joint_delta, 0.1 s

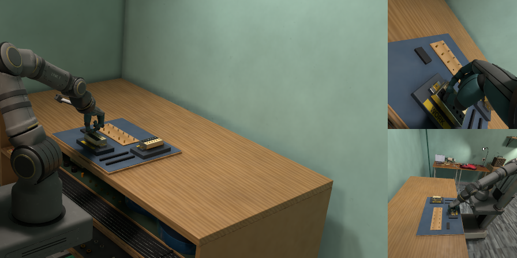R joints -116 29 -84 122 27 22 10, 404 250 53, 0 0 -100, 99 17 0, 0, tips 15 32 91, 16 45 92, 5 37 58. Torso joints 457. Base. Camera -618 -1243 843, 65 66 -38, 73 -67 10

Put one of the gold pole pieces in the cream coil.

R495498489494495510500500t500498500i500502500m500500501 B500500500
